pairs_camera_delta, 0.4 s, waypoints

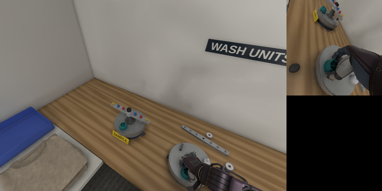R 183 328 552, -1 77 63, -25 -61 75, 46, tips 12 10 104, 20 69 105, 5 69 105, -8 34 55, -18 32 50. Base. Camera 696, 0 -78 -63

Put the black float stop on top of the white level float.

position x=+2 y=-14 z=-26 rotation rx=+0.0 ry=-2.0 rz=-1.5 grip=-1 thumb thumb_x=+0 thumb_y=+1 thumb_z=+0 index index_x=+0 index_y=+0 index_z=+0 middle middle_x=+0 middle_y=+0 middle_z=+0 ring ring_x=+0 ring_y=+0 ring_z=+0 little little_x=+0 little_y=+0 little_z=+1 | base forward=+0 left=+0 turn_left=+0.0
